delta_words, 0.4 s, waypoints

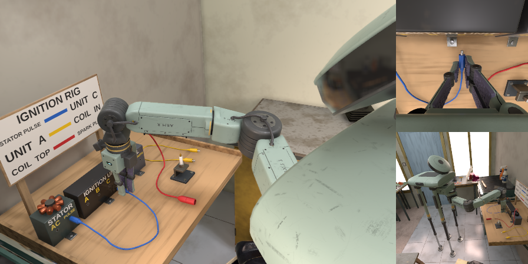R -251 595 749, -8 99 8, 48 -3 88, 12. Camera 648, -3 49 87, 100 6 0

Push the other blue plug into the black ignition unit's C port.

R left 21 up 1 away 11 tipnear 4 tipright 5 close 12
